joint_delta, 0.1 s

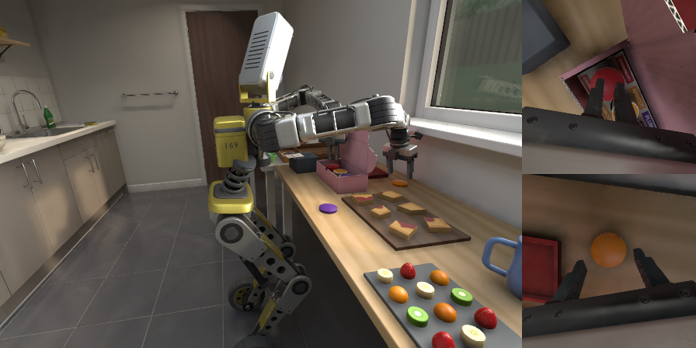R joints 101 20 -112 71 -79 66 -151, 578 -97 50, 19 7 -98, 35 -94 0, 70. L joints 107 22 -101 114 -85 89 -40, 371 64 95, 13 16 -98, 76 -65 0, 16. Torso joints 314. Base. Camera -84 -967 405, 12 94 -33, 99 -14 -5

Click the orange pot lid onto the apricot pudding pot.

R470488494478487478494500 B500500500
